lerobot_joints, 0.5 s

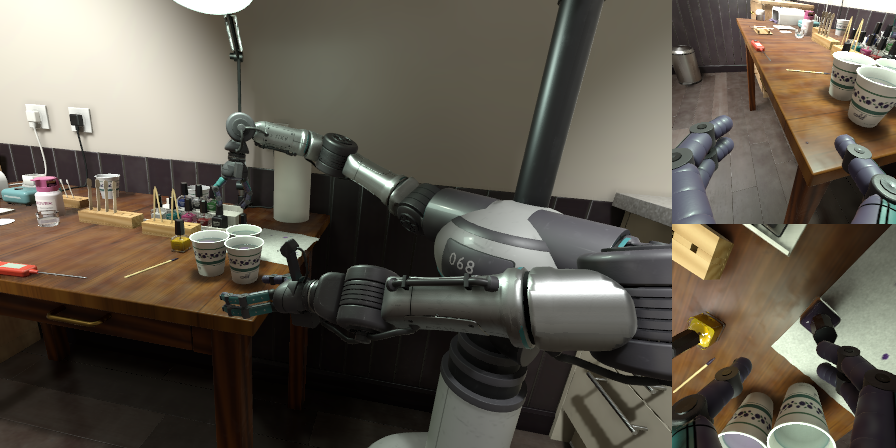R joints 147 64 35 57 107 93 -9, 321 -490 853, 12 -6 -99, -98 13 -13, 39, tips 0 -26 96, 8 25 96, -8 25 96. L joints 106 12 65 90 -24 10 43, 417 -129 829, 43 -87 -24, -90 -44 1, 62, tips 0 37 96, 8 -36 97, -8 -36 97. Torso joints 105. Camera 557 241 1047, -57 -77 -30, -81 58 7
{"right_j1.pos": 147.3, "right_j2.pos": 64.5, "right_j3.pos": 35.0, "right_j4.pos": 57.0, "right_j5.pos": 107.0, "right_j6.pos": 93.4, "right_j7.pos": -9.1, "right_grip.pos": 47, "right_thumb_x.pos": 0.0, "right_thumb_y.pos": -25.7, "right_thumb_z.pos": 96.1, "right_index_x.pos": 7.6, "right_index_y.pos": 24.9, "right_index_z.pos": 96.5, "right_middle_x.pos": -7.6, "right_middle_y.pos": 25.0, "right_middle_z.pos": 96.3, "left_j1.pos": 105.6, "left_j2.pos": 12.3, "left_j3.pos": 65.5, "left_j4.pos": 90.1, "left_j5.pos": -24.0, "left_j6.pos": 9.8, "left_j7.pos": 42.9, "left_grip.pos": 75, "left_thumb_x.pos": 0.0, "left_thumb_y.pos": 37.5, "left_thumb_z.pos": 96.1, "left_index_x.pos": 7.6, "left_index_y.pos": -36.1, "left_index_z.pos": 96.6, "left_middle_x.pos": -7.6, "left_middle_y.pos": -36.2, "left_middle_z.pos": 96.7, "t1.pos": 104.8}

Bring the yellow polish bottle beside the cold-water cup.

{"right_j1.pos": 150.7, "right_j2.pos": 69.5, "right_j3.pos": 37.0, "right_j4.pos": 70.5, "right_j5.pos": 95.9, "right_j6.pos": 77.4, "right_j7.pos": -36.7, "right_grip.pos": 48, "right_thumb_x.pos": 0.0, "right_thumb_y.pos": -25.9, "right_thumb_z.pos": 96.1, "right_index_x.pos": 7.6, "right_index_y.pos": 25.1, "right_index_z.pos": 96.3, "right_middle_x.pos": -7.6, "right_middle_y.pos": 24.9, "right_middle_z.pos": 96.1, "left_j1.pos": 105.6, "left_j2.pos": 12.3, "left_j3.pos": 65.5, "left_j4.pos": 90.1, "left_j5.pos": -24.0, "left_j6.pos": 9.8, "left_j7.pos": 42.9, "left_grip.pos": 75, "left_thumb_x.pos": 0.0, "left_thumb_y.pos": 37.5, "left_thumb_z.pos": 96.2, "left_index_x.pos": 7.6, "left_index_y.pos": -36.2, "left_index_z.pos": 96.6, "left_middle_x.pos": -7.6, "left_middle_y.pos": -37.1, "left_middle_z.pos": 96.6, "t1.pos": 104.8}
